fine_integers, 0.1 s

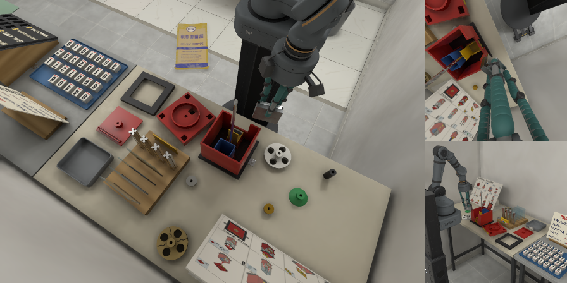R 353 146 188, 9 -4 -100, -96 -26 -8, 36. Base. Camera 755 191 754, -35 -21 -91, -50 86 -1
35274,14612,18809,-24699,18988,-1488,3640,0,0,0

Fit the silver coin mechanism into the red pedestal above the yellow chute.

37055,10444,19140,-22849,21072,-1798,111,0,3,0
